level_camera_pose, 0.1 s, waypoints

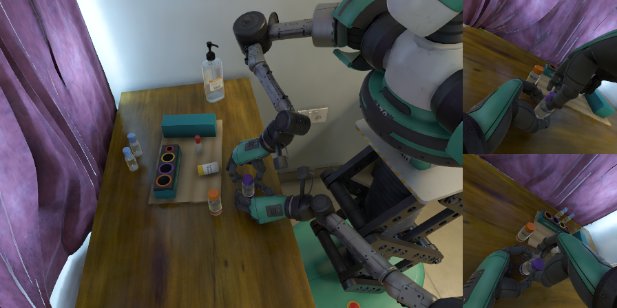R 1 663 549, -1 100 0, -99 -1 17, 33, tips 15 21 124, 25 70 126, 6 69 125, -10 42 57, -22 41 51. L 6 709 545, -39 43 82, 90 -1 43, 39, tips 16 -18 125, 24 -73 126, 5 -72 126, -10 -42 57, -22 -41 51. Base. Camera 1508, -4 72 70, 100 6 0
R500666387499600500401499517033t500500500i500500500m500500500r500500500l500500500 L501677386461543582590499543039t500500500i500500500m500500500r500500500l500500500 B500500500

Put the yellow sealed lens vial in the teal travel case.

R500666387500600501402499518061t500485500i499516499m500517500r500499504l501498505 L501677386461542582590499543055t499506500i500490499m501490500r500502507l500502505
